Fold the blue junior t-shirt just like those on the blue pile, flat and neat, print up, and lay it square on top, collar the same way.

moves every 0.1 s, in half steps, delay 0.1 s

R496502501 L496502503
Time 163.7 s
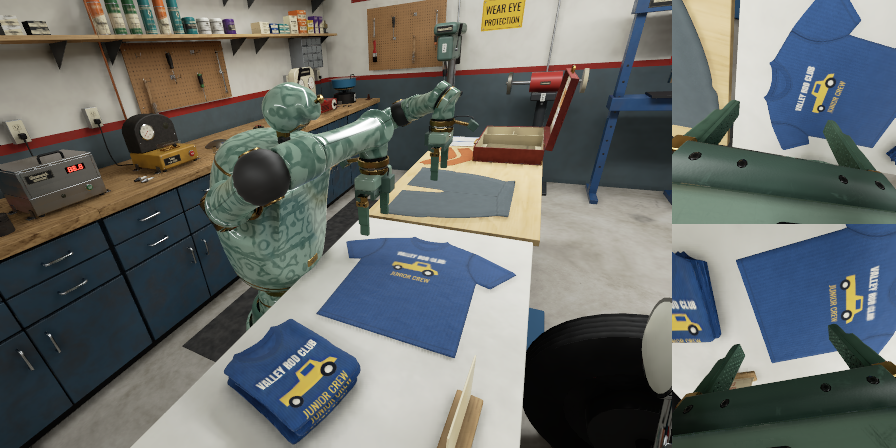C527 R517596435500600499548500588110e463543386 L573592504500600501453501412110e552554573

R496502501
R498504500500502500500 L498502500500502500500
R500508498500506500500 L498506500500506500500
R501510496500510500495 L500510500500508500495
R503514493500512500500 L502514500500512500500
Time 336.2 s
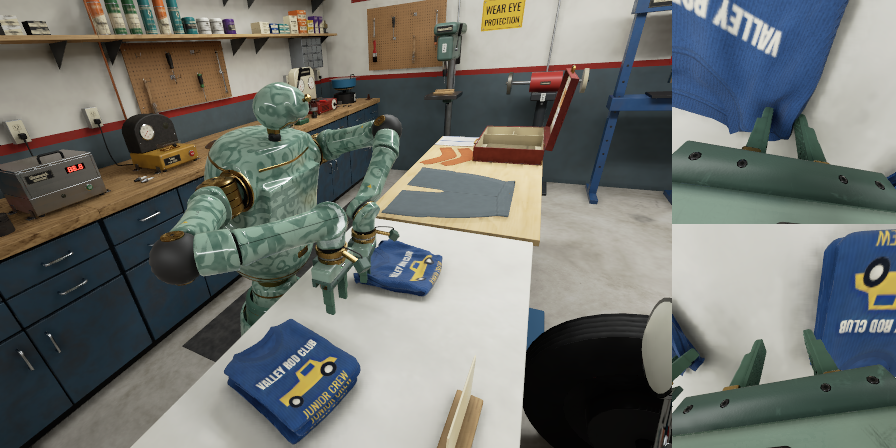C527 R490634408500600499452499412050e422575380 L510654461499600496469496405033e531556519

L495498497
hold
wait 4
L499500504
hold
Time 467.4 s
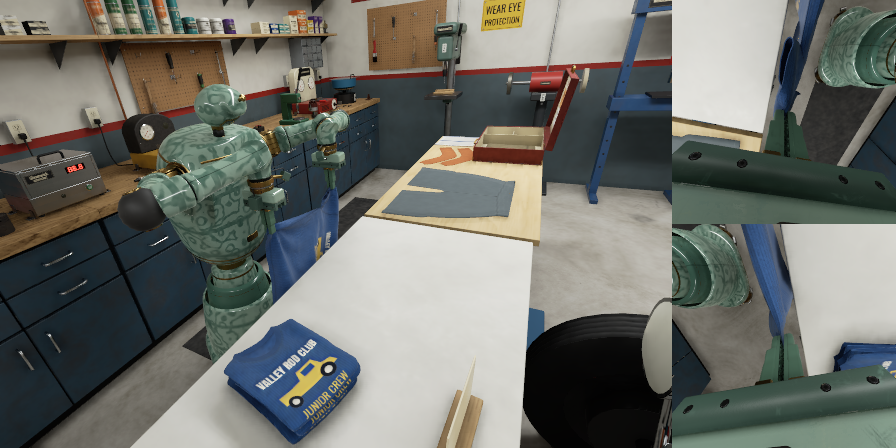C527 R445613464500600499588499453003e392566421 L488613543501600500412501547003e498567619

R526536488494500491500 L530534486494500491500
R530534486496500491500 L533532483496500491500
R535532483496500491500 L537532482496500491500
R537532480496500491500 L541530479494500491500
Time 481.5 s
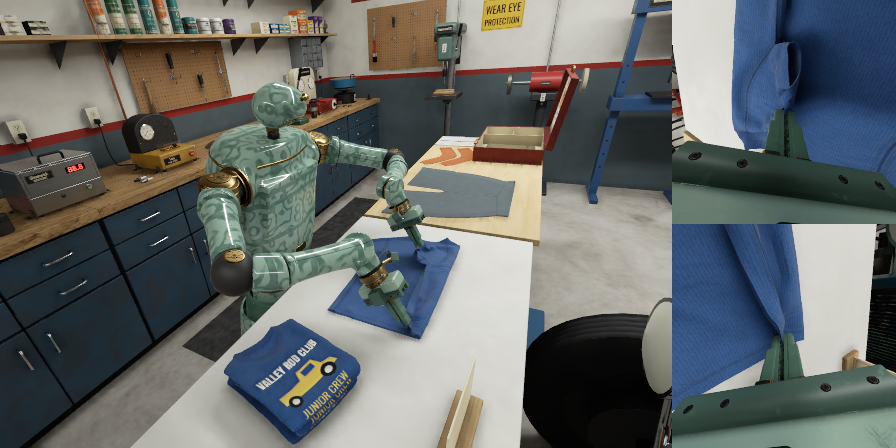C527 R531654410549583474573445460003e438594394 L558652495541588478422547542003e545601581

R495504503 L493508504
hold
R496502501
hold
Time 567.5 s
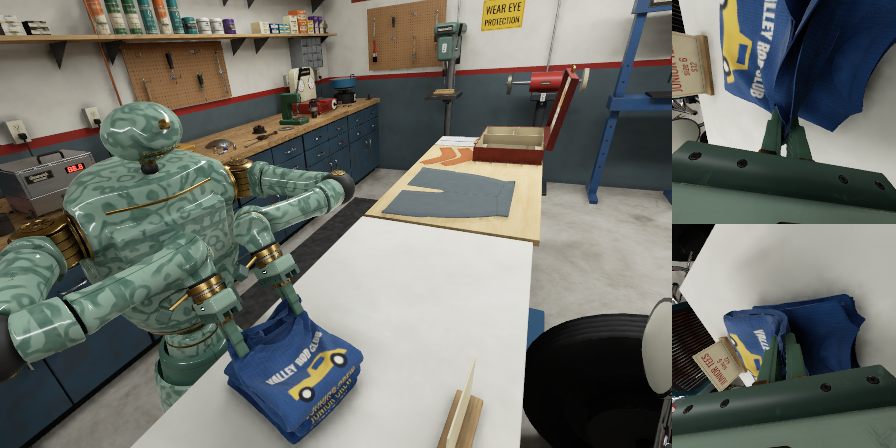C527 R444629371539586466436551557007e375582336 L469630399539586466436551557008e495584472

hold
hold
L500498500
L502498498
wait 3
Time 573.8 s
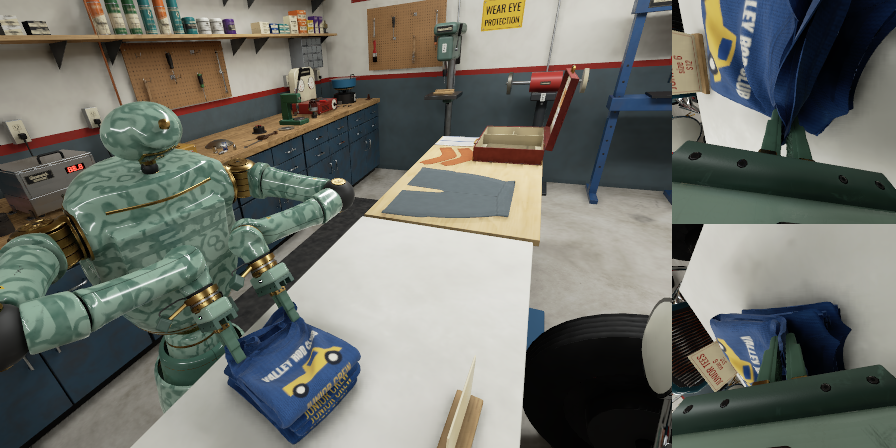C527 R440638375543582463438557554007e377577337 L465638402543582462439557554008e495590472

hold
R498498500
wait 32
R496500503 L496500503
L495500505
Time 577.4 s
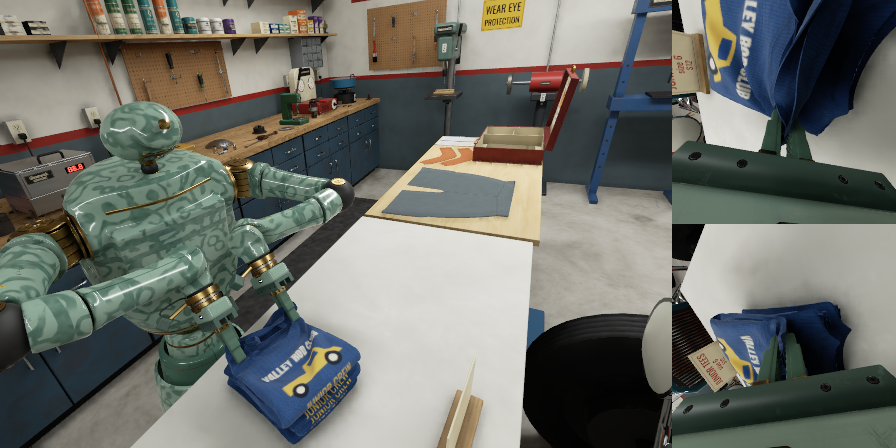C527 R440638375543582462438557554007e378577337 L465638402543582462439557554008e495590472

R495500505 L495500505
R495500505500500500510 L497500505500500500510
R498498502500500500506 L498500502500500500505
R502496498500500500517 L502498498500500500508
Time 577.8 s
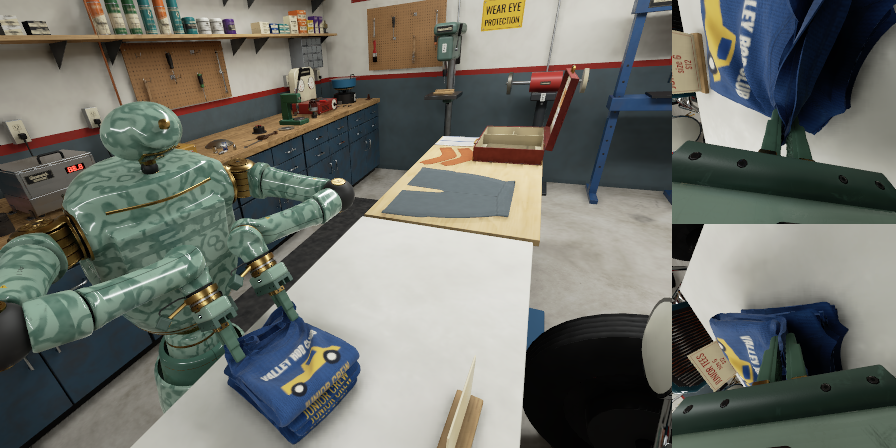C527 R440638376543582462438557554007e378577337 L464638403543582462438557554016e495590472

R505494495 L505494495
R505494495500500500510 L505492495500500500510
R505492495 L505492495
R504492497500500500510 L504492497500500500510
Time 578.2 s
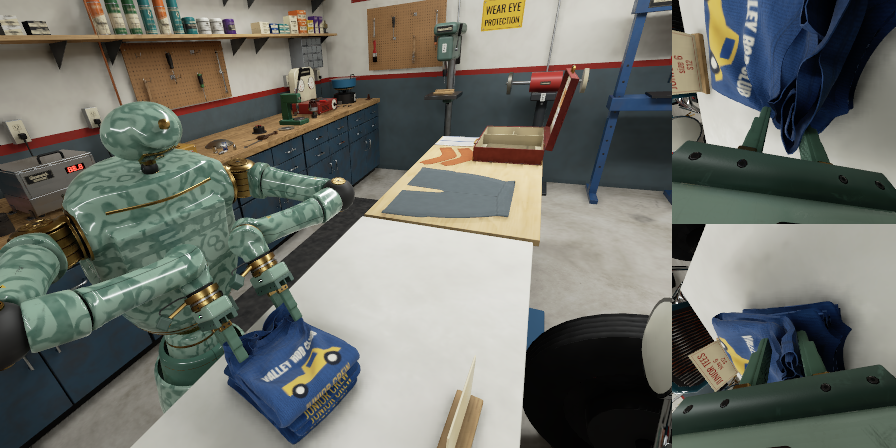C527 R440637375543582462438557554035e377577337 L465638402543582462438557554034e495589472

R502494498 L502494498
R500496500500500500510 L500496500500500500510
R498496500502500502500 L498496502500500502500
R498496502502500502505 L498494502503500504505
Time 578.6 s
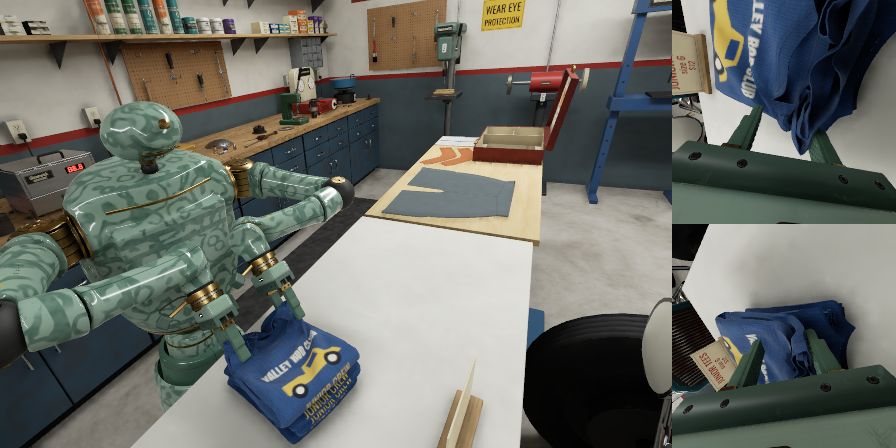C527 R441636374543582462438557554055e377576337 L466637402543582462438557554054e495589472

R498496502502500502500
R496496503503500504503 L496498503503500504503
R495498503503500504500 L495498505503500504500
R495498505503500504503 L493498506503500504503
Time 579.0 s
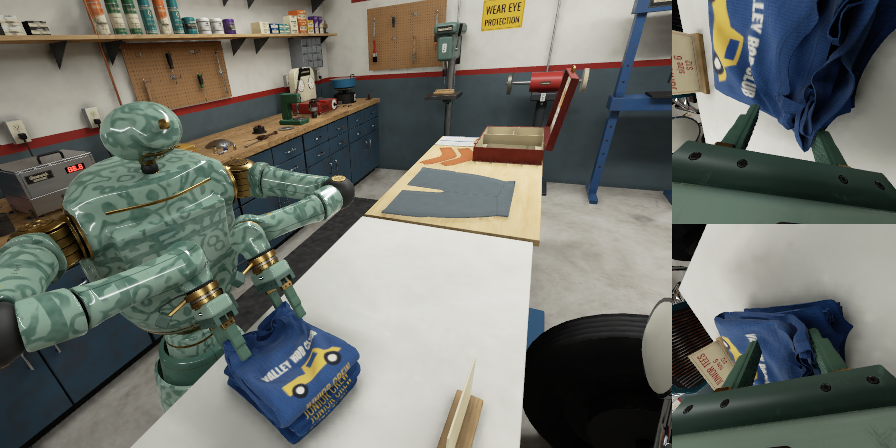C527 R441635374541584464437555555063e377576337 L466636402541584464437555555062e495588472

R491500508503500504500 L491500506503500504500
R488500511503500504500 L489500508505500503500
R486500513505500505500 L486498513505500505500
R486500513505500505503 L484498513505500505503
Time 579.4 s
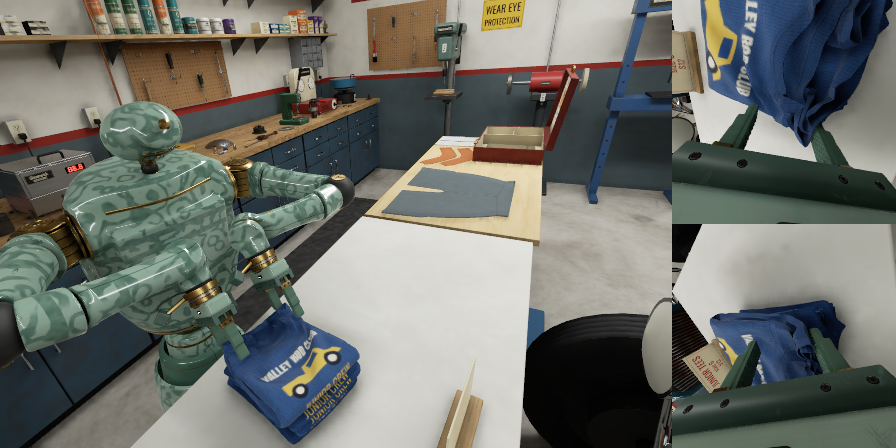C527 R439635376539586466436552556066e376576337 L464636403539586466436552557065e495587472

R484500513505500505500 L484500513505500505500
R484500513505500505500 L484502513505500505500e500502500
R484500513506500507500 L484500513505500505500
R486498513504500507500 L486500513505500505500
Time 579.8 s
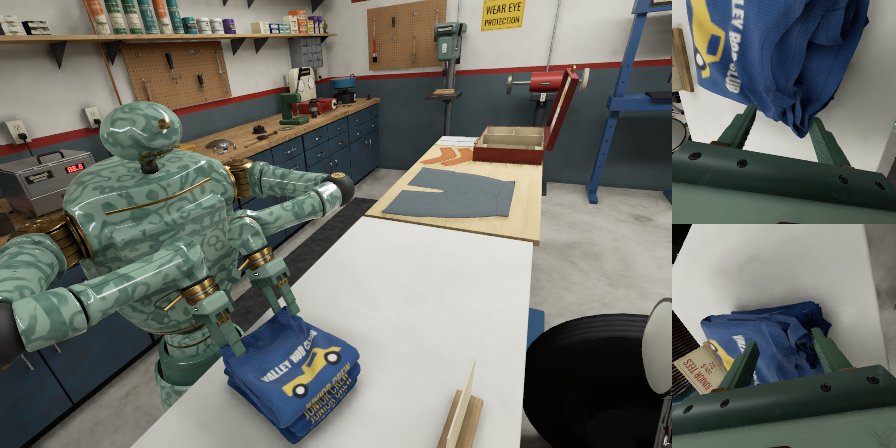C527 R436635379535588469434547559069e376577337 L461636406535588469434547559068e495586472

R488498511505500505500 L488500511506500507500
R488498511505500505500 L488498511506500507500
R489492508506500509500 L489492508506500507500
R490484510508500511500 L489484508508500509500
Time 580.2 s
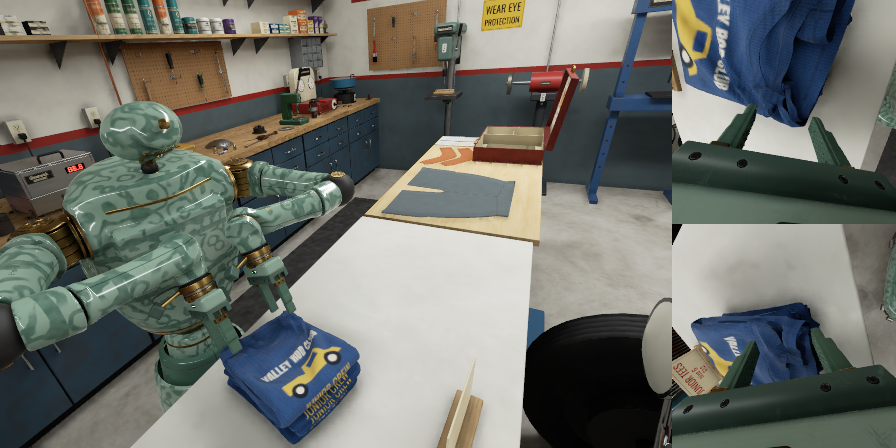C527 R433635381531591473432542560069e376577337 L458636409531591473432541560068e495585472

R491474508510500510500 L491474508508500511500
R491468508510500510500e496478499 L489466508509500512500
R491464508508500511500 L491462508510500510500
R493464506508500509500 L493464507510500510500
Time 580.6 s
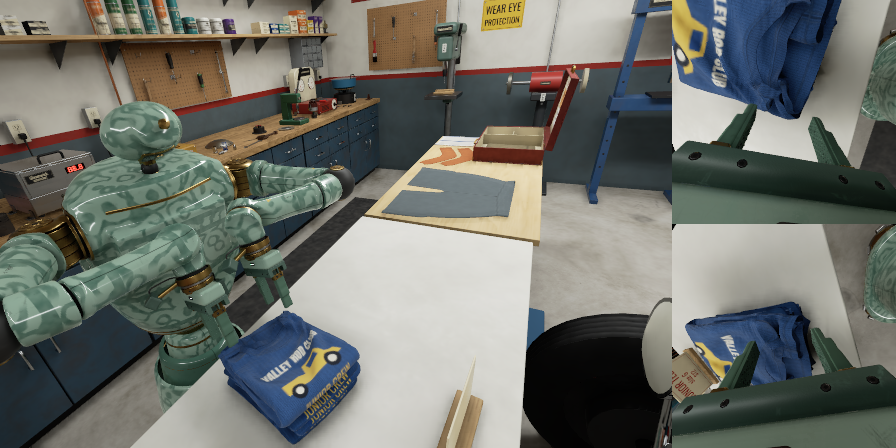C527 R431630383524595479429532563069e376574336 L456631410524595478429532562068e496580472

R495472503506500507500 L495472505506500507500
R496480503505500505500 L496480503503500505500
R498490502
L498496500
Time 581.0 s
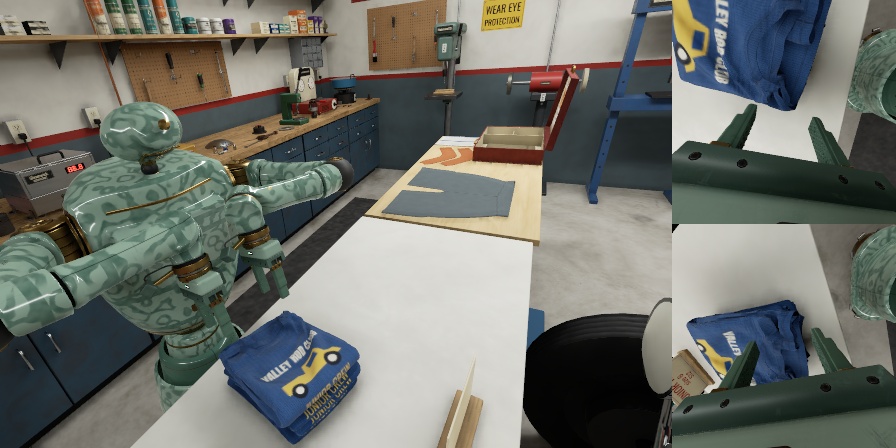C527 R430624384519597484427525564069e375571336 L455625411518597483427525564068e495575472

hold
hold
R502500500500500500496 L502502498502500500496
R507502496500500502483 L507504493502500500483
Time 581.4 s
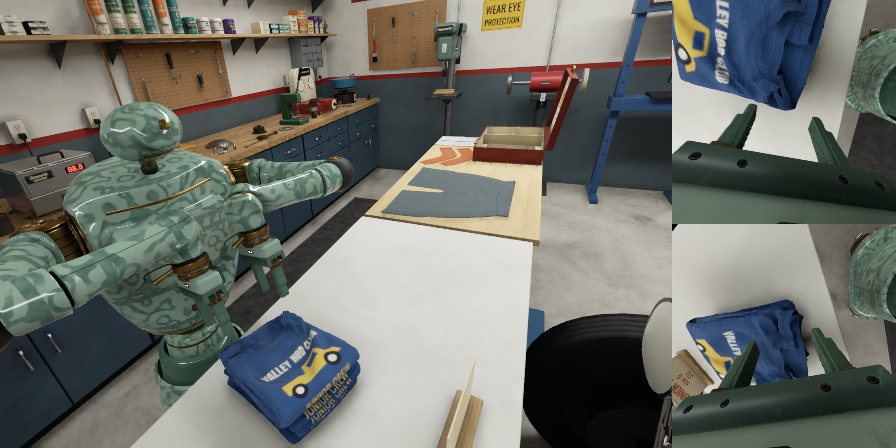C527 R430624384518597484427524564069e375571336 L455624411518597484427524564068e495574472

R515506493 L510506488500500502500
R520508490500500502466 L515508483500500502483
R524512489502500502500 L518510478502500502500
R526514487503500504460 L519512476503500504484
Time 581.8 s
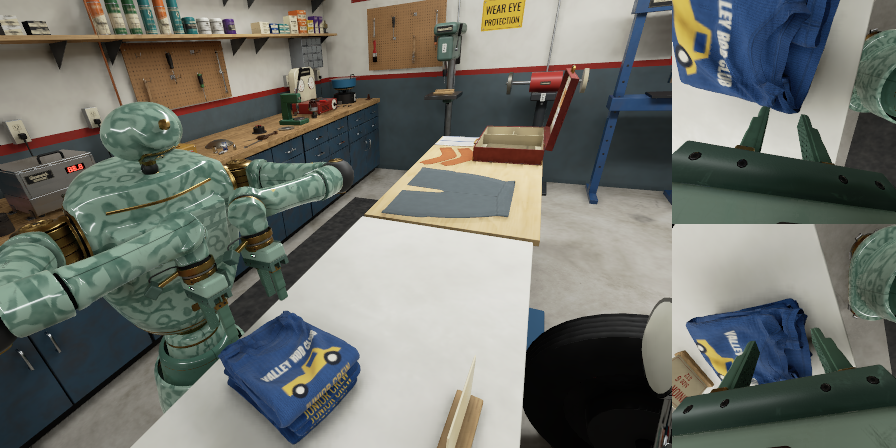C527 R433625382517597485427523564069e376571337 L457626409517597485427523564034e495576472

R527514484503500504473 L521514473503500504500
R528514486505500503479 L521516475503500504489e496528491
R526516488505500503500 L518516478503500505500
R524516489503500504495 L516516478503500505495
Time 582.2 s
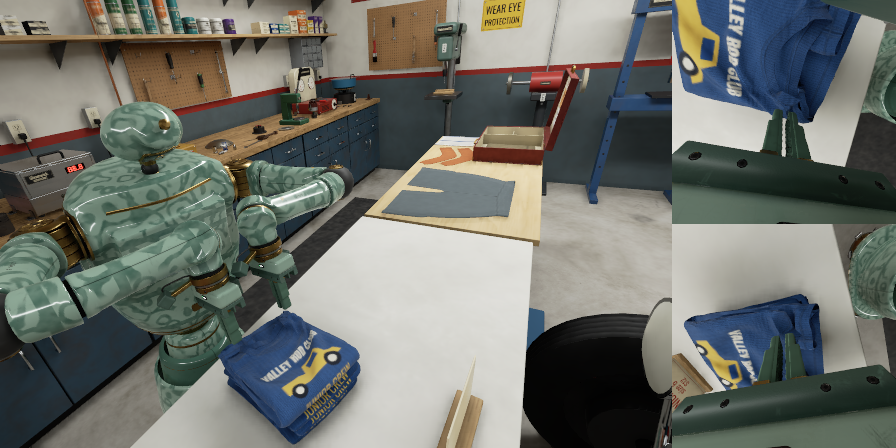C527 R439628379514598488426519565006e378574338 L462629403514598488426519565005e495581470

R518516490503500505500 L513516483503500504500
R513516493505500503500 L510516490503500504500
R507514496502500502500 L505514495503500504500
R504514499502500502500 L502514498
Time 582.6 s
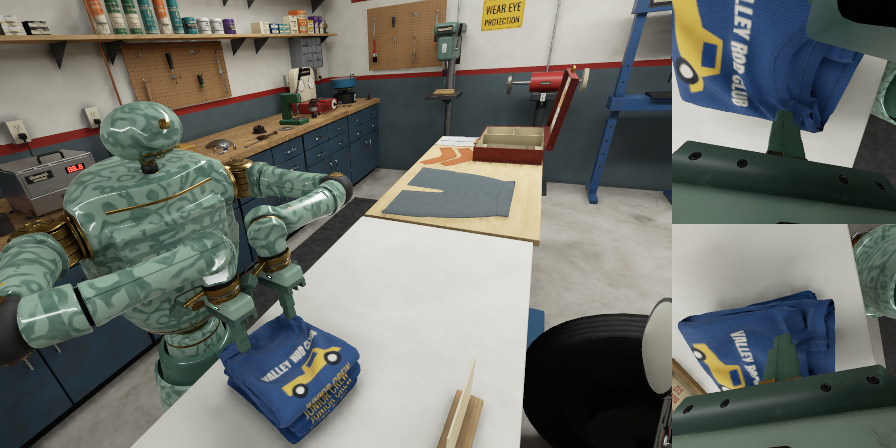C527 R444632377511599491426514565000e380576339 L465633399511599491426514565000e494585468

R500516500 L502516498500500502500
R500516500502500502500 L502516498502500502500
R500516500503500504500 L500514500502500502500
R500514500 L500514500
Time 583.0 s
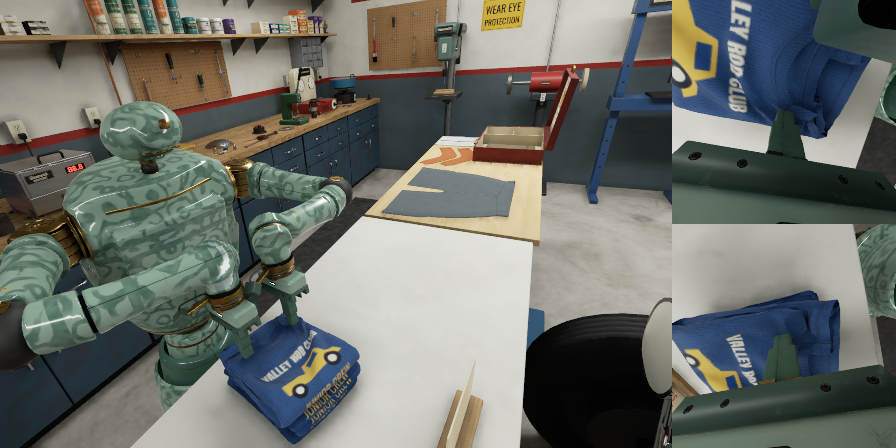C527 R444636376509599492425512566000e380579339 L465637399509599492425512566000e493587467

R500514500 L500514502500500502500
R498514500 L498514502
R496514501 L498514502
R496512503 L496514503
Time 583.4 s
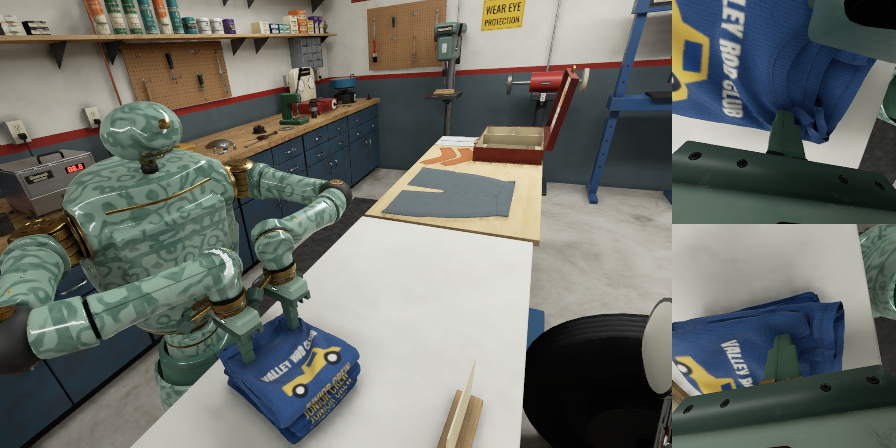C527 R444639376508599493425511566000e381581339 L465640399508599493425510566000e493589468

R496510503 L496510503
R495508503 L497508505
R493506504 L495506507
R491506504 L494506509
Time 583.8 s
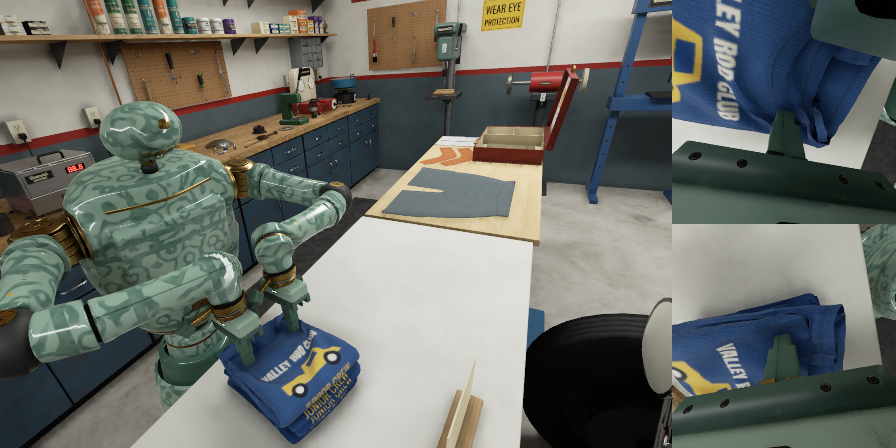C527 R444641376509599493425511566000e380582339 L465642399508599493425511566000e493591468

R487506505 L492506512
R485506507 L491506514
R485506507 L491508514
R485504505 L490508512
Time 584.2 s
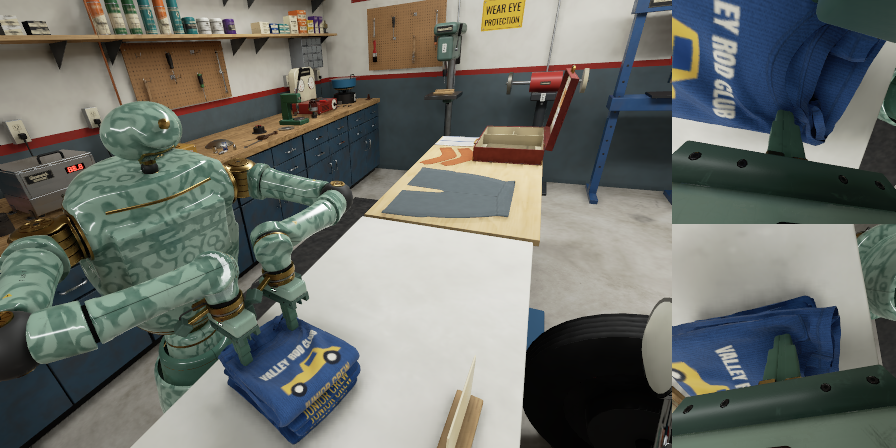C527 R442641377509599493425512566000e380582338 L464642401508599492425511566000e494591469

R487504505 L492506510
R491506504 L494506509
hold
R494504501
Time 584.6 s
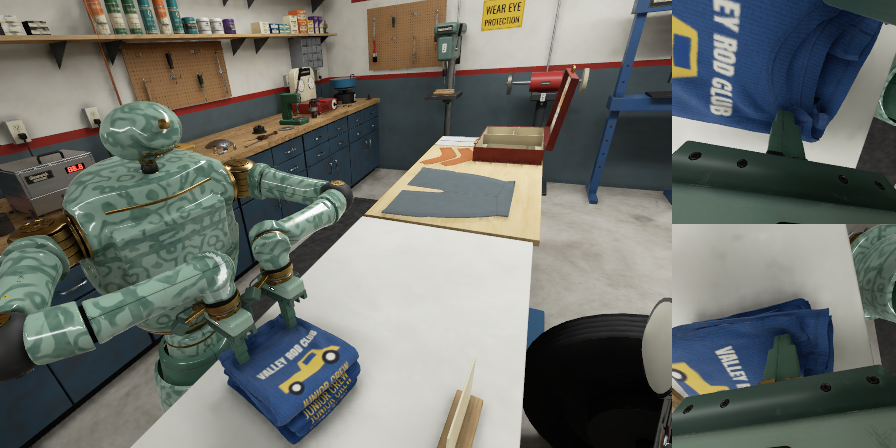C527 R441642378509599493425512566000e379582338 L463642402508599492425511566000e494591470

hold
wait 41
R495504503 L497504505
L495504507
R493502504 L495504507
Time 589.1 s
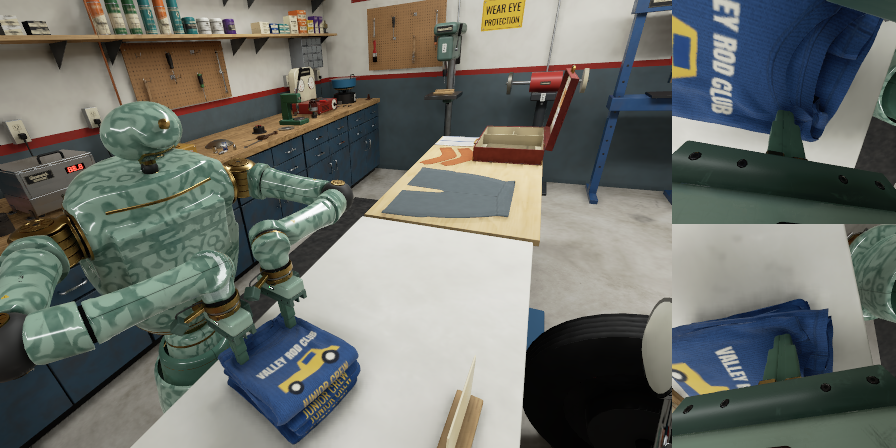C527 R440641378509599493425511566000e379582338 L463642402508599492425511566000e494590470

R493502504 L493502507
R495502503 L493502507
R493502506 L492504510
R493502506 L492502510
